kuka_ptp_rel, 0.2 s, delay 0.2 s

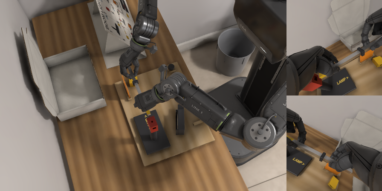R joints 84 55 -92 114 52 -58 86, 555 -160 183, 5 33 -94, 99 -17 0, 7, tips 13 29 104, 19 48 105, 5 49 105, -9 36 47, -18 35 43. L joints 77 23 -81 94 51 -64 71, 573 -39 183, -5 -29 -96, -99 17 0, 7, tips 13 -29 104, 19 -48 105, 4 -48 105, -9 -36 47, -18 -35 43. Torso joints 713. Base. Camera 769 477 1289, -17 -43 -89, -87 49 -7

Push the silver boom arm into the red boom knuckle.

R: PTP_REL {A1 -0.39, A2 -0.68, A3 0.12, A4 0.33, A5 -1.60, A6 -0.49, A7 1.39}
R: GRIP(0.0)
L: PTP_REL {A1 -0.28, A2 0.94, A3 0.09, A4 0.68, A5 -0.51, A6 0.69, A7 -0.31}
L: GRIP(0.0)
